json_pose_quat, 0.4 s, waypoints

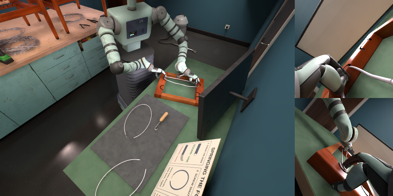R 354 67 40, 31 25 -92, 72 58 39, 50, tips 13 11 105, 17 74 106, 4 73 106. L 585 255 31, 49 17 -86, -81 -28 -52, 0, tips 18 -37 67, 15 -37 103, 5 -37 62. Base. Camera 1043 -569 834, -53 38 -76, 57 82 1
{"right": {"position": [0.354, 0.067, 0.040], "rotation": [0.087, 0.424, 0.883, 0.181], "gripper": 0.050, "thumb": [0.013, 0.011, 0.105], "index": [0.017, 0.074, 0.106], "middle": [0.004, 0.073, 0.106]}, "left": {"position": [0.585, 0.255, 0.031], "rotation": [0.218, -0.785, 0.559, -0.156], "gripper": 0.000, "thumb": [0.018, -0.037, 0.067], "index": [0.015, -0.037, 0.103], "middle": [0.005, -0.037, 0.062]}, "base": [0.000, 0.000, 0.000]}

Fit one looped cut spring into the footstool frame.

{"right": {"position": [0.349, 0.063, 0.040], "gripper": 0.038, "thumb": [0.013, 0.009, 0.105], "index": [0.019, 0.065, 0.105], "middle": [0.002, 0.066, 0.105]}, "left": {"position": [0.587, 0.258, 0.031], "rotation": [0.219, -0.785, 0.558, -0.156], "index": [0.012, -0.049, 0.107]}}
